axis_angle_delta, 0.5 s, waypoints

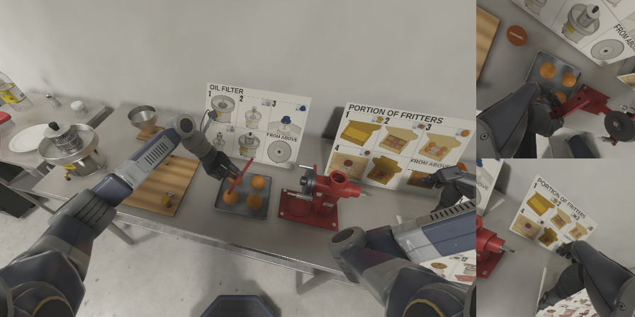R 358 -476 1071, 0 0 -100, 91 -42 0, 96, tips 15 -12 123, 21 106 124, 4 106 125, -13 107 122, -28 104 102. L 501 0 980, -47 -82 -32, -38 -14 91, 20, tips 15 -30 124, 24 -65 125, 6 -65 125, -10 -43 56, -22 -42 51. Base. Head 0 50. Camera 112 0 1525, 64 0 -77, 0 -100 0

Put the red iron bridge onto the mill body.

right position: 0.0 0.0 0.0; thumb: 0.0 0.0 0.0
left position: -1.0 -11.7 1.1; rotation: -0.38 0.70 0.60 25.9; gripper: 0.5; thumb: 0.4 -2.8 -1.1; index: -0.2 1.5 -0.5; middle: -0.1 1.5 -0.6; ring: 0.0 0.0 0.0; little: 0.0 0.0 0.0
